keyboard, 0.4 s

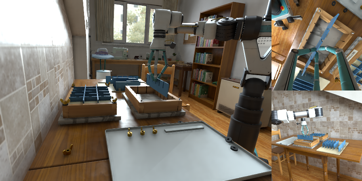R 112 147 798, 0 100 0, -97 0 -26, 9, tips 0 -7 200, 12 6 199, -11 6 199. Base. Camera 288, 1 26 97, 100 -5 0

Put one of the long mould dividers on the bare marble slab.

> f12 w1 l1 x9
